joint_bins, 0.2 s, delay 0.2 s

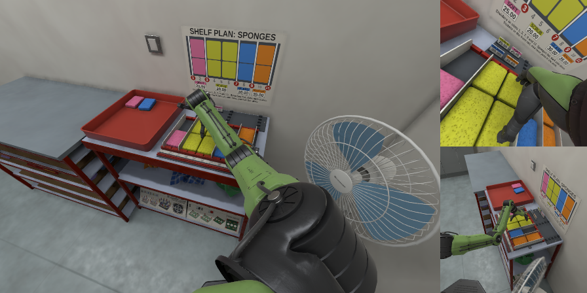R joints 39 34 69 -94 50, 572 -508 79, -7 7 -99, 35 -93 -9, 96, tips 15 -21 118, 21 115 119, 4 116 120, -13 116 116. Torso joints 716. Base. Head -49 46. Camera 103 -61 617, 46 -52 -72, -75 -66 0

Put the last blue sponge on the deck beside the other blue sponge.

114 132 143 145 129 255 128 128 128 128 128 128 128 128 128 128 128 128 128 128 128 128 128 128
